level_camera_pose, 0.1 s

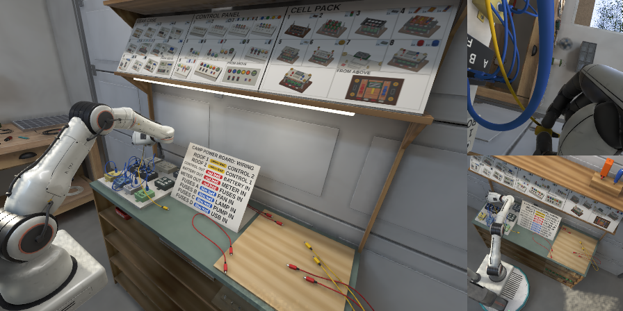R -511 483 1211, -21 46 86, -98 -7 -19, 0, tips 24 52 154, 26 79 157, 10 64 89, -14 61 79, -31 60 72. Base. Camera 662, 3 40 91, 100 -6 0
R372621553479546586402493481000t500500500i500500500m500500500r500500500l500500500 B500500500

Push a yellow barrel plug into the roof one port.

R375630562482543589402493484000t502516492i503485492l501500500
